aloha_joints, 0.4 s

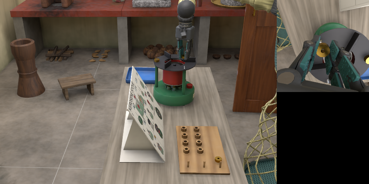R joints 101 48 80 118 96 85 -160, 640 -146 296, 0 0 -100, 76 -65 0, 24. Torso joints 729. Camera 1159 1412 943, -16 -87 -47, -98 19 -2
[1.769, 0.832, 1.399, 2.066, 1.676, 1.488, -2.792, 0.21, 0.729]

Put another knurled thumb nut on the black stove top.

[1.751, 0.835, 1.380, 2.081, 1.648, 1.464, -2.780, 0.00, 0.729]
